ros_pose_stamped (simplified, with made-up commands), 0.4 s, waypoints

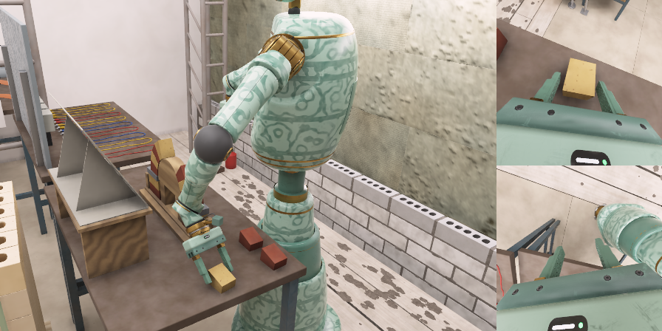R 296 -332 181, -1 0 -100, -96 27 1, 59. L 150 454 31, -54 39 -75, 59 81 0, 68. Base. Camera -108 1388 800, 17 -90 -41, -98 -20 2
right_pose: {position: {x: 0.2959, y: -0.3319, z: 0.1813}, orientation: {x: 0.606, y: -0.795, z: -0.004, w: 0.002}}
right_gripper: {position: 0.0589}
left_pose: {position: {x: 0.1500, y: 0.4541, z: 0.0310}, orientation: {x: -0.288, y: -0.889, z: -0.111, w: 0.337}}
left_gripper: {position: 0.0679}
base: {forward: 0.0000, left: 0.0000, turn_left: 0.000}

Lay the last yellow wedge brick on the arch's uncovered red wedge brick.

right_pose: {position: {x: 0.2959, y: -0.3320, z: 0.1812}, orientation: {x: 0.606, y: -0.795, z: -0.004, w: 0.002}}
left_pose: {position: {x: 0.1444, y: 0.4587, z: 0.0226}, orientation: {x: -0.288, y: -0.889, z: -0.111, w: 0.337}}
left_gripper: {position: 0.0430}
base: {forward: 0.0000, left: 0.0001, turn_left: 0.000}
